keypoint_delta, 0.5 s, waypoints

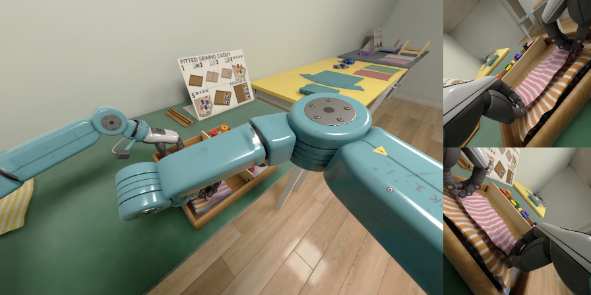R -42 379 227, 10 99 8, 65 -13 75, 0, tips 18 39 124, 22 53 123, 4 47 117. L -165 378 372, 9 99 8, -87 12 -48, 0, tips 17 -42 123, 22 -54 124, 5 -46 117. Base. Head 0 42. Camera 1198, 0 67 74, 100 0 0

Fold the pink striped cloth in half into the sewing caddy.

R497500497498500498498501498t500509497i499491496m500498498 L499500500t501493498i498508496m500501500 B500500500
